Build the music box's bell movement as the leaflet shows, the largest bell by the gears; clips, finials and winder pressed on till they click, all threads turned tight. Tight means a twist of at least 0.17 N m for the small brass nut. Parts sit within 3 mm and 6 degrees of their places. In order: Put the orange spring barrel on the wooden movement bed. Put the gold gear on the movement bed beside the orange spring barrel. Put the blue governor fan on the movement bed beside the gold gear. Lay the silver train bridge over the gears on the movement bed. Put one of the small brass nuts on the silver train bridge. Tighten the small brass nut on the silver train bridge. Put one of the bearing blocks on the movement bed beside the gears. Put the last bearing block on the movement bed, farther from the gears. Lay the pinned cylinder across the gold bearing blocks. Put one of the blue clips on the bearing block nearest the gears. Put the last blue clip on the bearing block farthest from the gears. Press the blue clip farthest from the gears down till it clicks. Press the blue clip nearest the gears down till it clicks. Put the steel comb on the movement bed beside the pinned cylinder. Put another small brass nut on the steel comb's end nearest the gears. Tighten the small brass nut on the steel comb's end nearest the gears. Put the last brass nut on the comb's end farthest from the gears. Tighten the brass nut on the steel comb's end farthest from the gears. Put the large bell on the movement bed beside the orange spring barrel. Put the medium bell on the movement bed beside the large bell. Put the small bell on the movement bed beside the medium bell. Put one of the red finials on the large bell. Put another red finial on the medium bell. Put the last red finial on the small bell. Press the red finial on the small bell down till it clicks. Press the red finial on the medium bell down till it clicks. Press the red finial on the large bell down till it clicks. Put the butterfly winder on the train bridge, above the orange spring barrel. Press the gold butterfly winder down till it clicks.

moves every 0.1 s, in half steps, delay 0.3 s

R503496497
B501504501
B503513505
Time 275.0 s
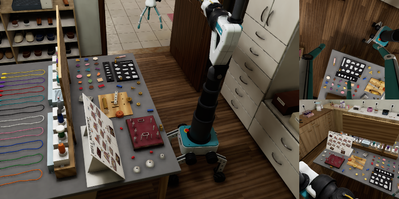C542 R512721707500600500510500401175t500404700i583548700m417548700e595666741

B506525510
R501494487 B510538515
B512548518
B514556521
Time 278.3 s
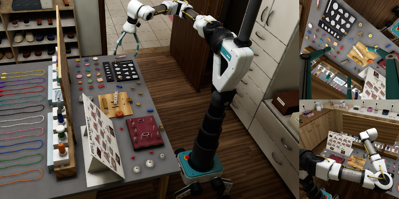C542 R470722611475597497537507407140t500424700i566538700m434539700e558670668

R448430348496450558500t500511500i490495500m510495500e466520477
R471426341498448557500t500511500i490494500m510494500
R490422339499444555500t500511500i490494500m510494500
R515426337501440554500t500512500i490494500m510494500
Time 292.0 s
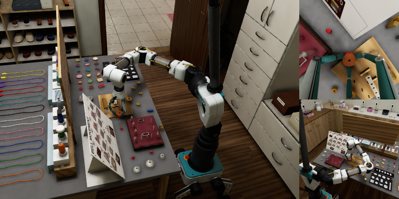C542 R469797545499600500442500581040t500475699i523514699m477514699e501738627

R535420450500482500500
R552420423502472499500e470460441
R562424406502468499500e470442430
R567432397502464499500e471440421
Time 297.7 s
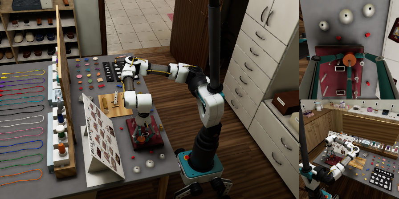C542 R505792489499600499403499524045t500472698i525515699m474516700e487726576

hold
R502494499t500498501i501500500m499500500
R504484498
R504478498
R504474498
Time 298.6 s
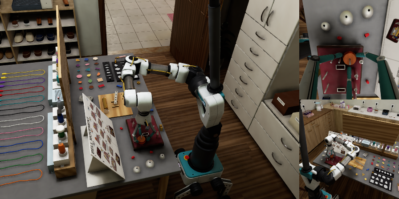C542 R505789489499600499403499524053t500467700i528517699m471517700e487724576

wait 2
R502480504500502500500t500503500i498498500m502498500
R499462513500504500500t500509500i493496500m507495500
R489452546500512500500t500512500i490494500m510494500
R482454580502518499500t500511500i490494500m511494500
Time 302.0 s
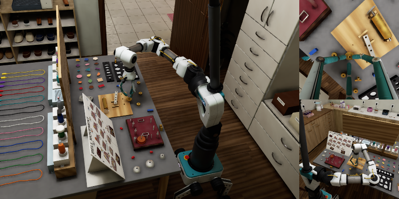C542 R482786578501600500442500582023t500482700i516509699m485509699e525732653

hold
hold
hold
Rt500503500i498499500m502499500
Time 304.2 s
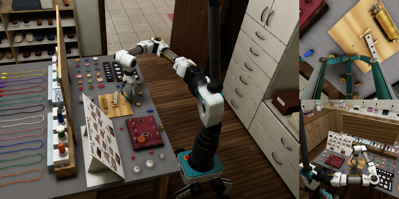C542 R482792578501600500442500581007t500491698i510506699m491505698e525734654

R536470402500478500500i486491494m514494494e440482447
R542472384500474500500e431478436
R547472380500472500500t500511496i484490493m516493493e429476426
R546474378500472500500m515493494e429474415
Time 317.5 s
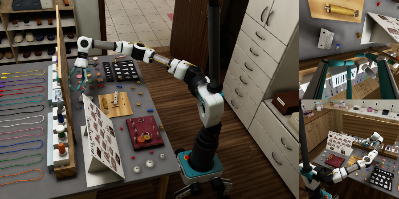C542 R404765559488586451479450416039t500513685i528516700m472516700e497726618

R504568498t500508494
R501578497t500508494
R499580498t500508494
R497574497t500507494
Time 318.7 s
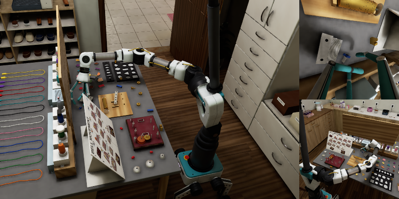C542 R405794559489587451480450416060t500542663i528516700m470518700e498739623

Rt500505496
Rt500505496m499501500
Rt500503497m501500500
Rt500502498m501499500
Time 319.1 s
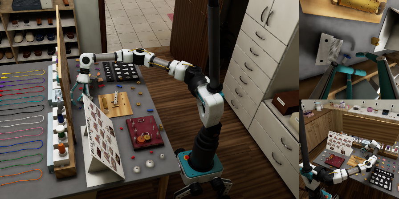C542 R404795559489587451480450416064t500548659i528516700m470518700e498739623

hold
Rm501499500
hold
hold
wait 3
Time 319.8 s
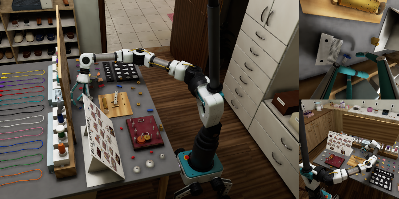C542 R404795559489587451480450416067t500553654i528516700m471517700e498739623

Ri499499500m502499500
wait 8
R498506505494508502500
R491516510491514504500
R491528515488516503500
R491530510490512502500
R496530506494508502500
R501524502
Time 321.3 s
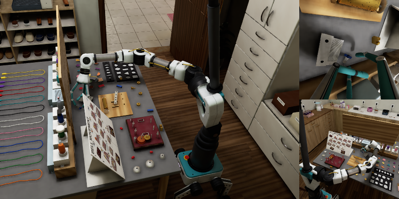C542 R403796560486585450477448418065t500553654i527515700m473516700e499740625

R504514498
hold
hold
hold
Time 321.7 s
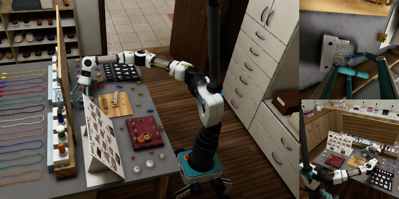C542 R402801561482583447473444421065t500553654i527515700m473516700e501744627

hold
Ri494497502m506496502
Ri490494499m510494499
Ri489494499m511494499
Ri486492496m514492496
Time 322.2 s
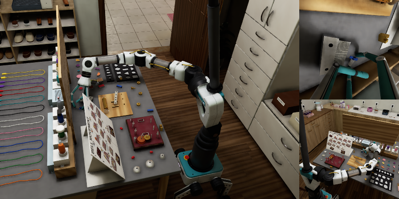C542 R402802561482583447473444422065t500553654i527515700m473516700e501745627

Ri486492496m514492496
Rm514493496
Ri487495496m513495496
hold
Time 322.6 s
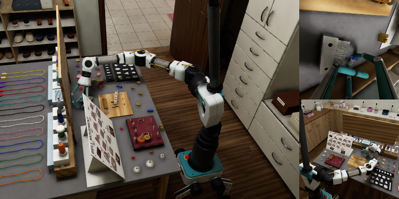C542 R402802561482583447473444422054t500553654i521511700m479511700e501745627

hold
R504480500
R507460501503494503500
R524442496514476513500
R545440494525456524500
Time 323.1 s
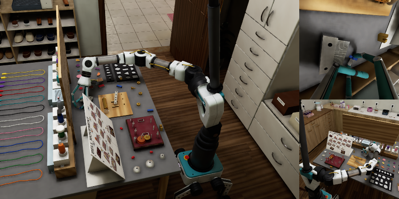C542 R402802561482583447473444422053t500553654i521510700m480509699e501745627

R559452490533442532500
R564466492538434534500
R568476491539430531500
R568478491539428529500
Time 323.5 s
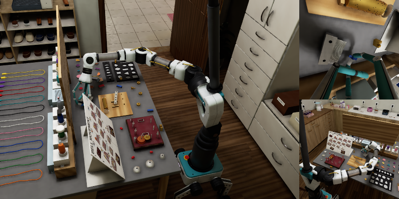C542 R406794561482586452492450414052t500553654i521508699m480508699e502740629

R567478489540428527500e508472509
R565480490539426525500e508472508
R565480490539426520500
R568482491538424518500
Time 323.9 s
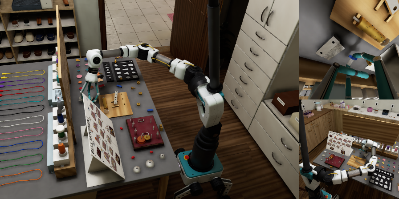C542 R417790561482592465537473411052t500553654i521508699m480508699e505735633

R567484489539424514500
R568486491540424511500
R567488489539424510500
R567492489540422507500
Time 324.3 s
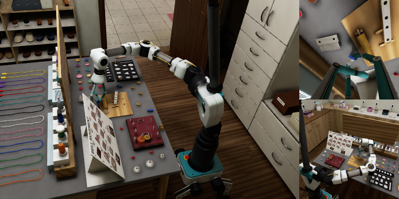C542 R428788560482596479575499433052t500553654i521508699m480508699e507730635

R565494490538422503500e495478489
R565496490539422501500
R566498491538424497500
R568500491539424494500
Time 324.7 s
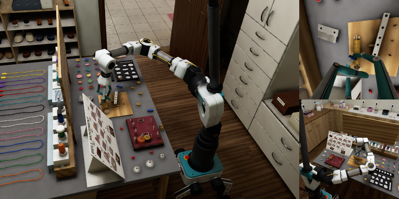C542 R440786559482598494596516476052t500553654i521508699m480508699e506727634

R565504490539424490500
R565506490538422488500
R567508489538422486500
R566510491539424484500
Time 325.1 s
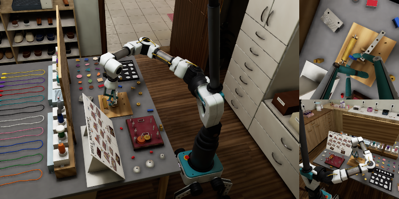C542 R451786559483598509596515525052t500553654i521508699m480508699e505723631

R567512489537426480500e482488468
R565516490538426477500e483474460
R567516489537426474500e487452455
R568516491538428471500e489442448
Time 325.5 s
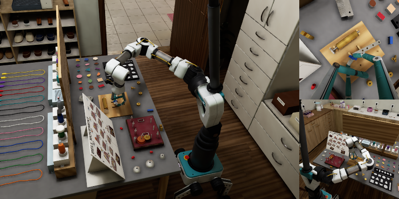C542 R462788559483596524574496567052t500553654i521508699m480508699e502721627

R566516491537428469500e490440441
R565518490538430466500e486454436
R563518490536432463500e487456434
R561518491534438464500e485472435
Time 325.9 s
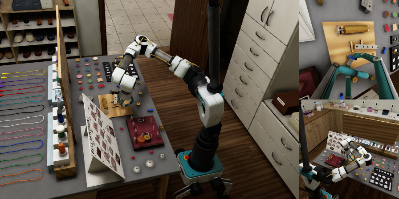C542 R473791558484591538536470588052t500553654i521508699m480508699e500714619

R550520494526452469500e486490447
R535522496517466478500e489504468
R521516498510482487500
hold
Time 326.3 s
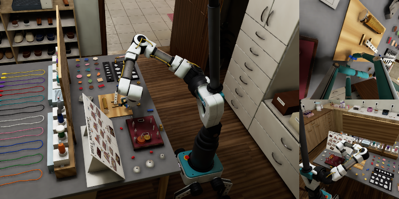C542 R483794557485586549496450586052t500553654i521508699m480508699e497706606

hold
hold
R502498499
R502502499500498500500
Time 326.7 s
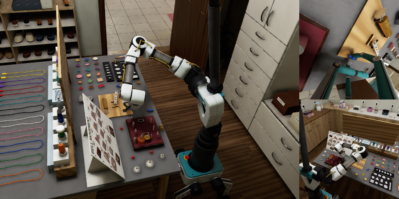C542 R487797557485583554478444580052t500553654i521508699m480508699e496706601

R499504498500494500500
R499508498500492500500
R499508498
R502508499500496500500
R502506499
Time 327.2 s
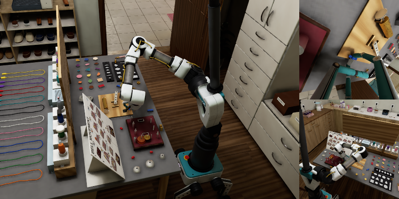C542 R487798557484583554476444579052t500553654i521508699m480508699e495706601

hold
hold
R504500498i509505500m493504500
Rm492505500
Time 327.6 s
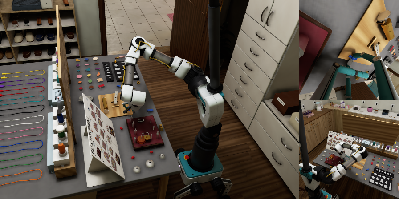C542 R486800557483583553474444579052t500553654i520509699m480508699e495707601

R502500499m492505500
Ri506504500m495504500
Ri500502500m501502500
Ri498501500m503501500
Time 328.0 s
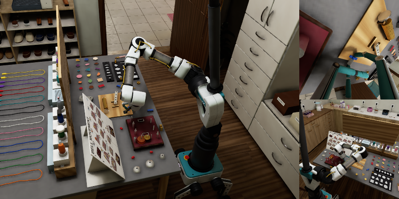C542 R486800557483583553474444579062t500553654i527513699m474511699e495707601

Ri497500500
Ri498500500
hold
hold
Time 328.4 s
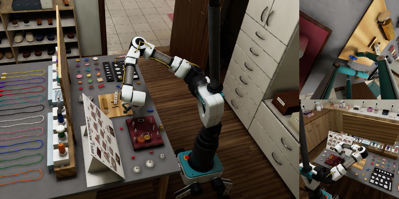C542 R486800557483583553474444579065t500553654i529515699m473514699e495707601

R506482489m501501500
R507468482500502500500
R507458480496512500500
R503458488490526498500
R497470499488546497500
R492482506484564494500
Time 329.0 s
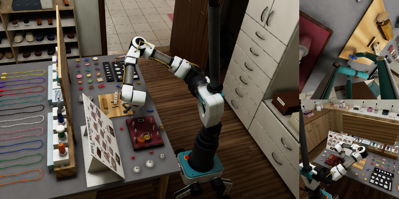C542 R487798556483583553474444579063t500553654i527515699m475515699e495706600

R489492511488576492500e503526538
R488496512489580489500e504528540
R489498511497582488500e501526528
R489500511501582487500
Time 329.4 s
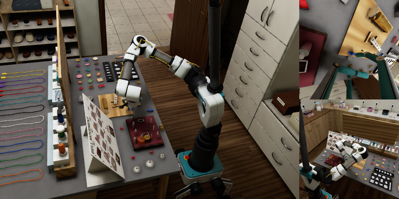C542 R487793555497587550493450586063t500553654i527515699m475515699e496706604

R489502511508580483500
R490502513514578483500
R491502510520576481500
R491504510526574478500
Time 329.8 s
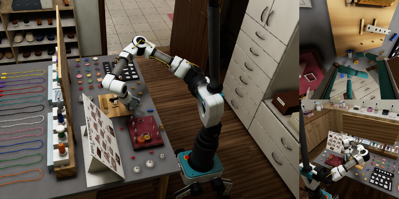C542 R487793556526587541532452582063t500553654i527515699m475515699e497711610

R491504510529572477500e488532488
R492504512531566476500
R495502509528552479500
R496502506523536484500
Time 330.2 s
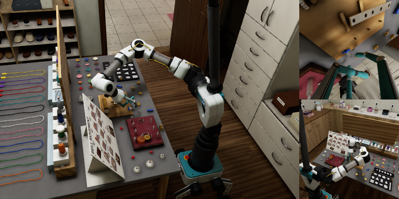C542 R487793558553579531558440555063t500553654i527515699m475515699e495717610

R499500503515520489500
hold
hold
hold
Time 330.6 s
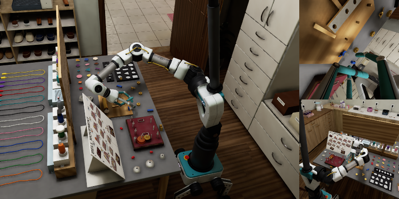C542 R486793559572566522563425522063t500553654i527515699m475515699e493721608

hold
Ri492496500m506496500
hold
hold
hold
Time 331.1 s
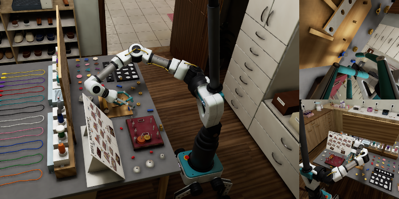C542 R486793559574564521561423517063t500553654i527515699m475515699e493722607

hold
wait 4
R503514501501498502500
R502530504499496503500
R502540504
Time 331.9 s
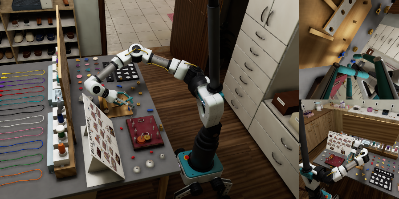C542 R486793559574564521561423518052t500553654i519511699m481511699e493722607

R501536502500496500500
R502522499500498500500
hold
hold
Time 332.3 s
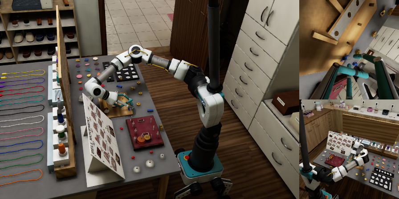C542 R486797560573565522562424519052t500553654i519511699m481511699e492724607

R502498499
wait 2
Ri492495499m508496499
hold
Ri492495499m508496499
Ri492496499m507495499
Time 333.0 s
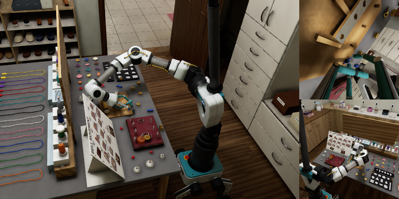C542 R486800560573564523561424519052t500553654i519511699m481511699e492726606

Ri492496499m507495499
Ri492496498m508495499
Ri492496498m509496498
hold
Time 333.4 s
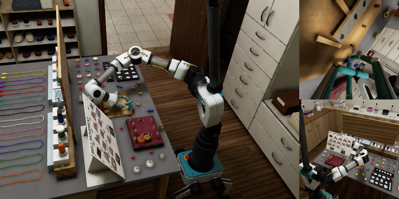C542 R486800560573564523561424519039t500553654i511506698m490506698e492726606

hold
R504486505497500508500
R507472512492498517500
R515466526480496535500
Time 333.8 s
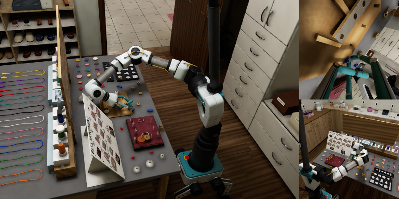C542 R486800560573564523561424519037t500553654i510505699m491505699e492726606

R523468538467494551500
R527476549461492562500e601464659
R529480553459492567500
R531484552460490569500
